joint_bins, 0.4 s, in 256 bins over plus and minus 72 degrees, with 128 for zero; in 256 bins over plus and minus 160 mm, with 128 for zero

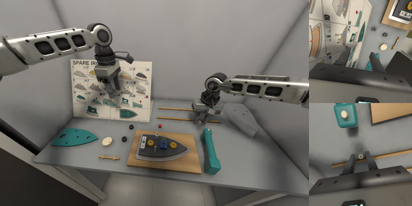R joints 97 38 -108 89 -84 76 -129, 491 -187 30, 0 1 -100, 1 100 1, 32. L joints 106 40 -95 84 102 -97 -47, 501 216 172, 0 0 -100, -100 0 0, 58. Torso joints 326. Base. Camera 126 8 412, 79 7 -61, 9 -100 0

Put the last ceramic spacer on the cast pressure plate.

127 127 129 128 127 129 128 75 128 128 128 128 128 128 128 134 128 128 128 128
